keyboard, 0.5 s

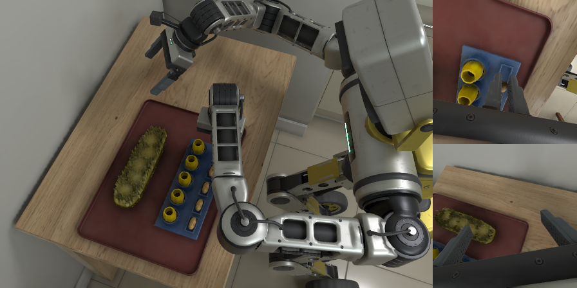R -146 764 628, -66 74 -14, -20 1 98, 110. L 22 897 497, -3 100 0, 97 3 -26, 11. Base. Camera 1725, 1 88 48, 100 -2 0

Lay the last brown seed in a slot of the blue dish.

L> f13 w2 k9 e3 j1 x3
